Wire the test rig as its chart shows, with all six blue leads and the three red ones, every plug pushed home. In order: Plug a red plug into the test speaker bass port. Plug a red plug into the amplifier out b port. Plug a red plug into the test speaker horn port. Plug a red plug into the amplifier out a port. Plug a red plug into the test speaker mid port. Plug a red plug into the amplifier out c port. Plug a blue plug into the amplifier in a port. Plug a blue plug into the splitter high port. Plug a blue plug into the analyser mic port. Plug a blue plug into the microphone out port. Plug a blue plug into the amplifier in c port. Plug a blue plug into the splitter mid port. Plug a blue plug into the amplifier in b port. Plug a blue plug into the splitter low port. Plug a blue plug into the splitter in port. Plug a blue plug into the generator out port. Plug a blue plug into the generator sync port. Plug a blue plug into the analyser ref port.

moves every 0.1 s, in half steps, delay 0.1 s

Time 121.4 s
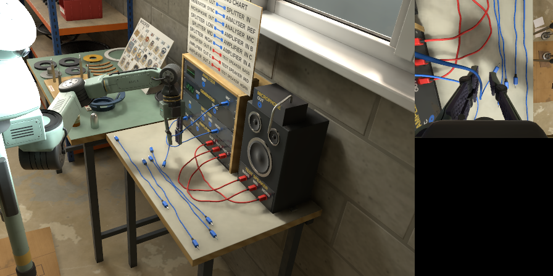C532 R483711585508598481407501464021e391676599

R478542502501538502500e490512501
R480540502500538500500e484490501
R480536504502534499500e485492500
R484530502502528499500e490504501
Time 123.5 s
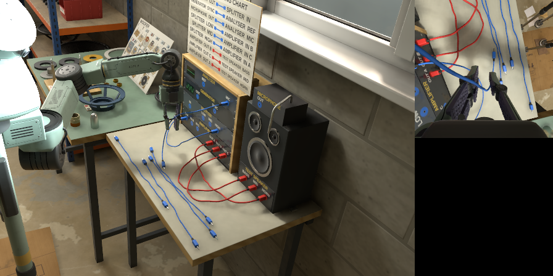C532 R481698594505598480403500475021e391660597

R504484505500494500500
hold
hold
hold
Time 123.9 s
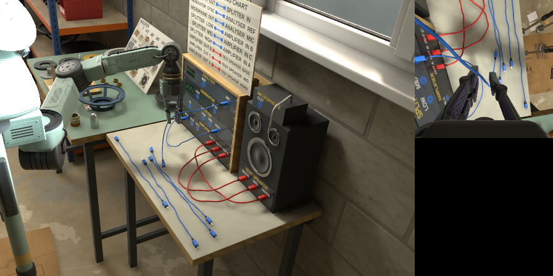C532 R482693595506598480405500469021e392658596

hold
hold
R501488512
R503476524
R505468532
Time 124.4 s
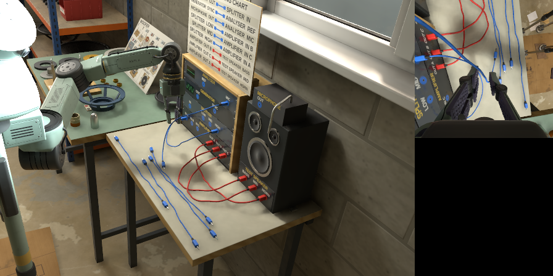C532 R482693596506598480405500469021e392658596

R505468534
R504470530
R502478522500500500500e511484495
R503488510
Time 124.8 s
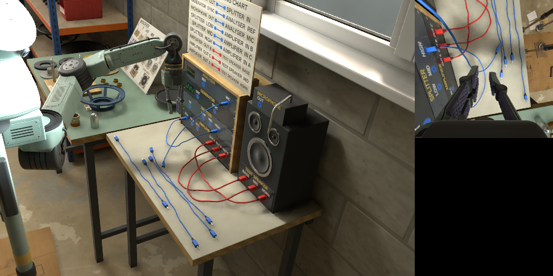C532 R483686603506598480405500469021e396655596

hold
hold
hold
hold
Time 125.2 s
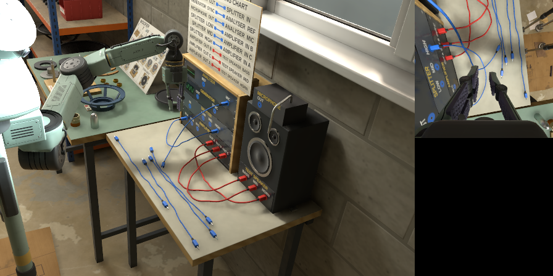C532 R483685604506598480405500469021e397654595

hold
R484508488500506500500
R468518474500512500500
R449526458500518500500e438502501
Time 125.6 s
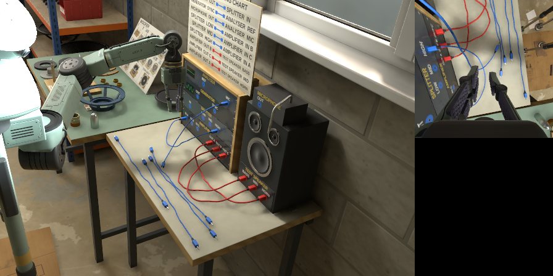C532 R481686602506598480404500472021e395654595

R438532449500522500500e428490496
R440544442500526500500e432502496
R453558443498528501500e451526502
R478570452498526501500e477538507
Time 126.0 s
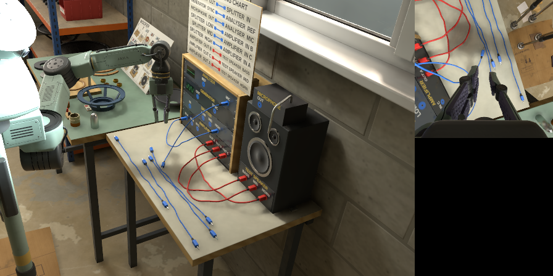C532 R470694591503598480401500488021e382655595

R500576463498524501500e501542510
R514582469498524501500e518544512
R520582476498520501500e524542510
R523578487500514500500e523538508
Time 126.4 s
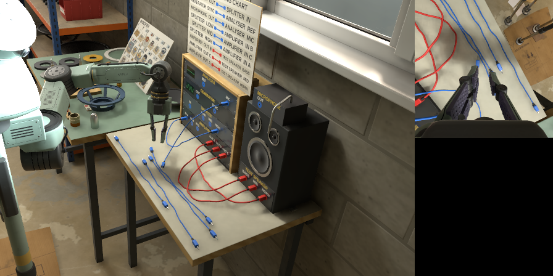C532 R470710584499598479400500505021e381663597

R525570499e521536507
R522554504e520528505
R516536506e513518502
R507518504
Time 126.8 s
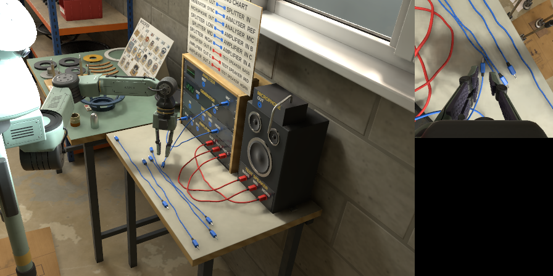C532 R475723583498598479400500510021e386670598

R502506501
hold
R500500500500502500500
hold
hold
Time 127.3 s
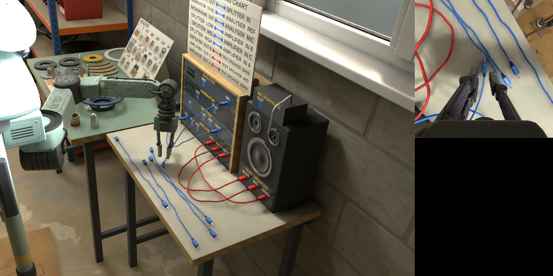C532 R475725584498598479401500510021e386672598

R500512500498500501500
R500524500
R500530500498500499500
R498526501
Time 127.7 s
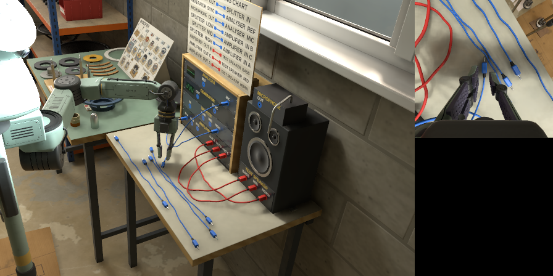C532 R475727584497598478401500511021e387673599

R498522501
R500518500
R500512500
hold
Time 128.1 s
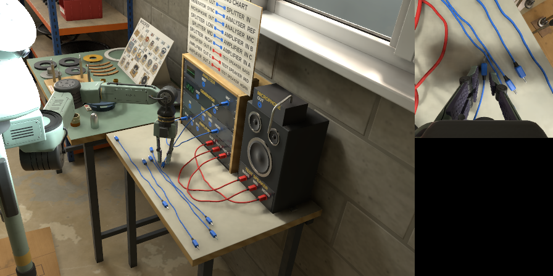C532 R475732584498597477401501511021e386677599

R500500500
R500500500500500500479
Re500494500
hold
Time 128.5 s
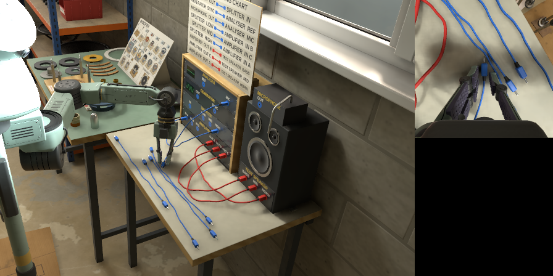C532 R475733584498597477401501511019e386677599

hold
hold
hold
hold
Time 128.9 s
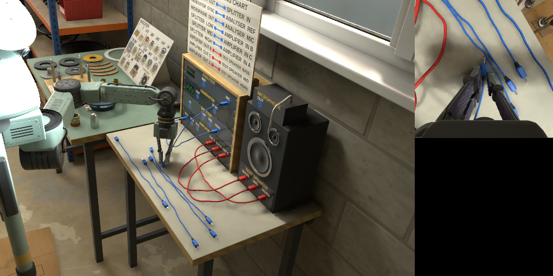C532 R475733584498597477401501511011e386676599

hold
hold
hold
R503498518
R504492534
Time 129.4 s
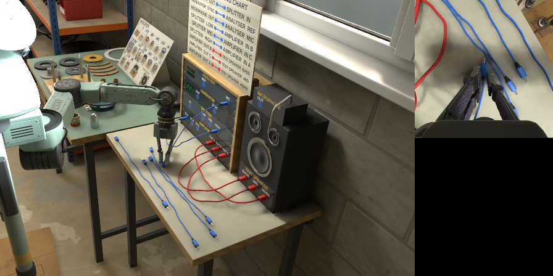C532 R475733584498597477401501511011e386676599

R506472529499496502500
R507452510501490502500e506468498
R509444489501478502500
R512442476501468502500
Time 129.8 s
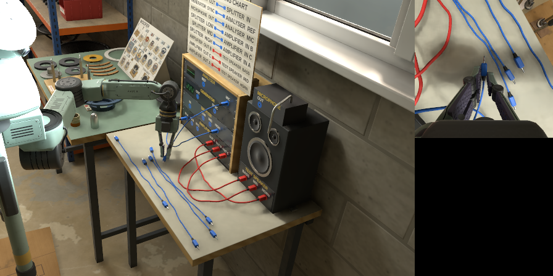C532 R476727589498597477400500507011e387674599

R515444471499464504500
R518444470499462504500e511458495
R522446469499462504500
R524444468499462502500
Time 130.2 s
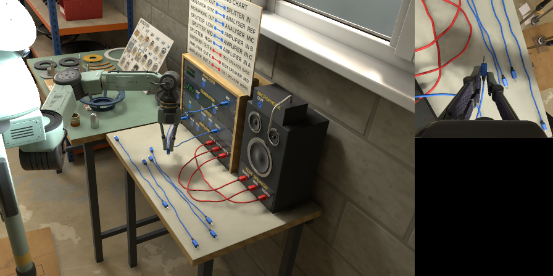C532 R479715583501597477402497482011e388666598

R527448470499462502500
R533448470499462502500e522456490
R536448467499462504500
R537450469499462504500
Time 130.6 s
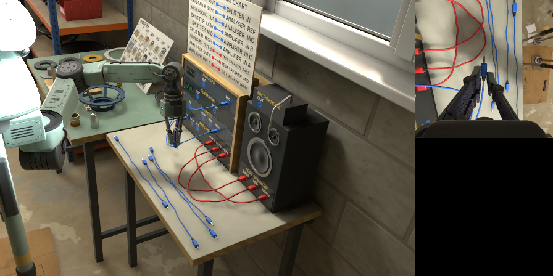C532 R485704577506597478410495456011e392657596

R537452469497460503500
R537452469496462501500
R539452468498462501500e533480491
R539452468499462502500e535484490
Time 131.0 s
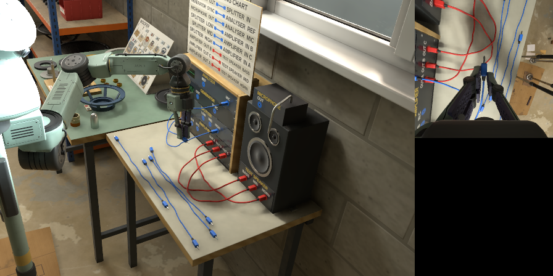C532 R493694570509597478426492433011e399649594

R539454470497462503500e538486489
R541452470497462503500e545494489
R541454470497462503500
R543454469498462501500e541486484
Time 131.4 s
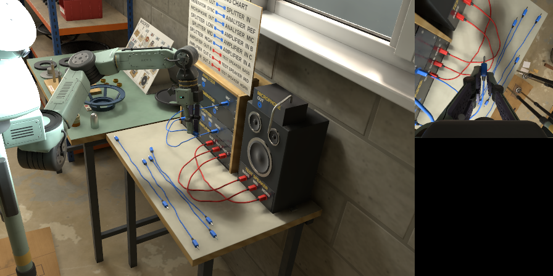C532 R501683564513597480448489415011e407647591

R542454471498462501500e541490484
R542452471498460501500e543486482
R544454471496460501500e546488481
R544454471496462501500e545486477
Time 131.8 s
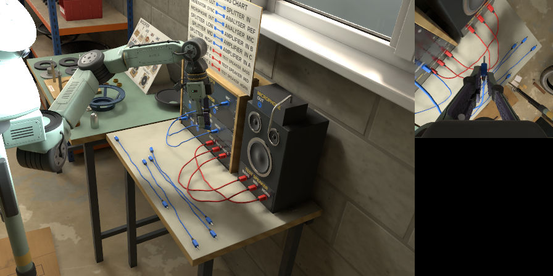C532 R510674558517597482474487404011e416644588

R542456473496462501500e545486475
R544454473498462499500e548486472
R546454472498462499500e547484468
R544454473498462499500e544478465
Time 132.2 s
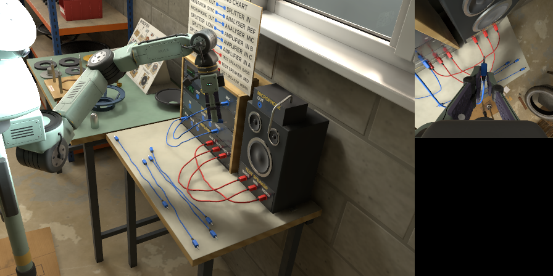C532 R519664552521597485501485401011e426641582

R547454474498460499500e547482462
R545452475498462499500e549482459
R545456477498462499500
R545456477498464499500
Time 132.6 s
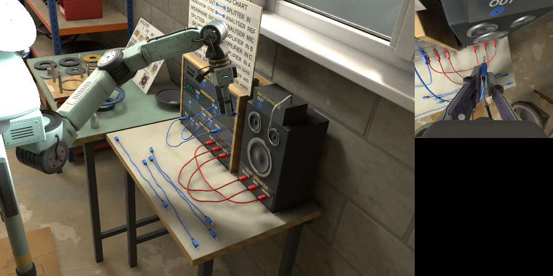C532 R529654546525596489528482406011e436637574

R543464484498468499500e543484453
R541472492498476499500e542498459
R537490506499486498500
R530500512
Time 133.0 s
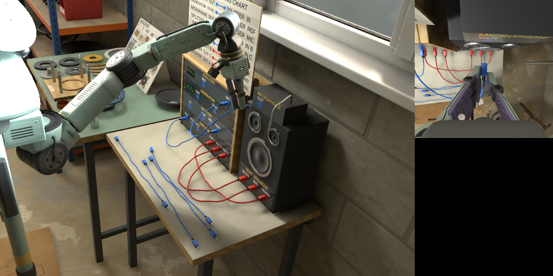C532 R538646543527596493549480415011e445634564

R520504511
R507502504500500500500
R500500500
hold
